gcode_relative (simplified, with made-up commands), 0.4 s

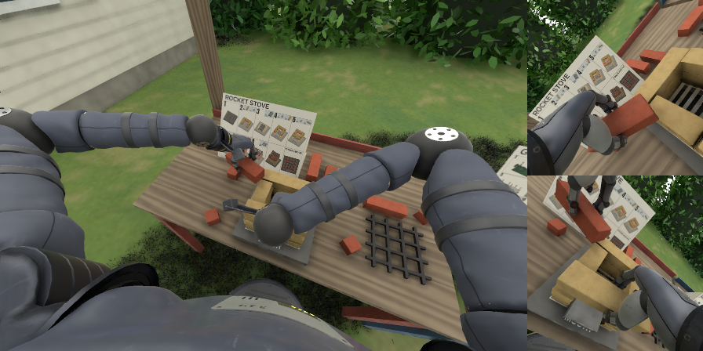R 349 20 969, 0 -1 -100, 99 -16 0, 42, tips 15 18 124, 23 74 126, 6 74 125, -10 43 56, -22 42 50. L 502 163 1005, 0 0 -100, -87 49 1, 42, tips 15 -18 124, 25 -75 125, 6 -75 125, -10 -43 56, -22 -41 51. Base. Camera 124 16 1467, 59 12 -80, 21 -98 0

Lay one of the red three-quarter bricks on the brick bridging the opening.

T1 G91 G1 X-0.1 Y0.1 Z-10.6 A0.0 B0.0 C0.0 S26.4
T2 G91 G1 X0.0 Y0.0 Z0.0 A0.0 B0.0 C0.0 S26.8
T2 M100 (thumb) 0.2 1.1 1.0
